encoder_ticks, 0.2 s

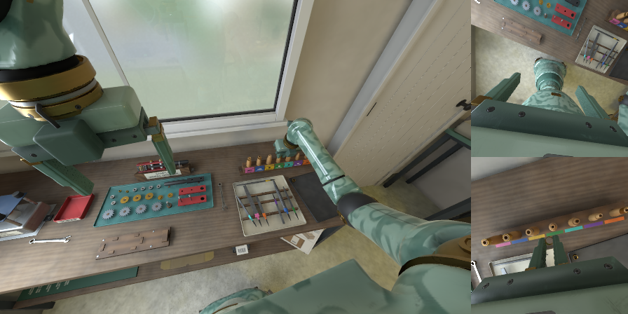R joints 35 28 -9 82 59 -106 45, 576 -387 818, 33 -5 -94, -14 -99 0, 15. L joints 145 29 -105 120 158 -95 111, 339 86 1156, 1 -1 -100, 0 -100 1, 110. Torso joints 314. Base. Camera 152 -25 1350, 65 -21 -73, -30 -95 0
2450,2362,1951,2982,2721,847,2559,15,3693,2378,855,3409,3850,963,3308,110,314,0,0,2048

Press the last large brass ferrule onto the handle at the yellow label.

2505,2323,1921,2945,2700,830,2584,0,3693,2377,855,3409,3850,963,3308,110,314,0,0,2048
